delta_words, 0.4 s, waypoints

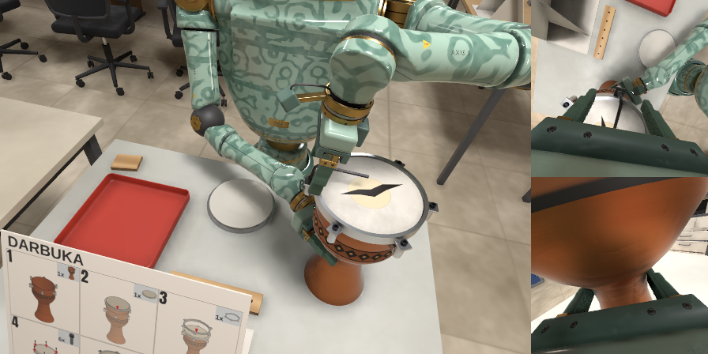R 206 603 373, 59 11 -80, -80 0 -60, 82. L 110 392 398, -13 99 3, 15 -1 99, 79. Base. Camera 732, 4 72 69, 100 -5 0

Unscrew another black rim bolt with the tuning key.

R right 1 tipnear 1 close 10 L up 1 away 1 tipaway 0 B500500500
